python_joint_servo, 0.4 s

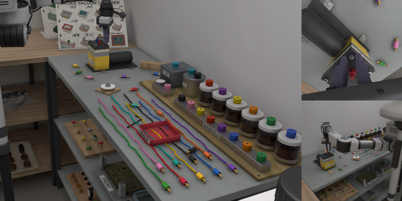R joints -68 98 85 95 82 95 14, 740 186 151, 0 0 -100, -66 -75 0, 16. Torso joints 660. Base. Camera -174 -1436 680, 54 73 -41, 82 -58 5
arm.servo_j([-1.189, 1.702, 1.480, 1.653, 1.433, 1.652, 0.247])
arm.gripper.move(0.016)
torso.move(0.660)
base.move(0.000, 0.000, 0.000)

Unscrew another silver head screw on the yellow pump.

arm.servo_j([-1.190, 1.669, 1.461, 1.658, 1.462, 1.668, 1.094])
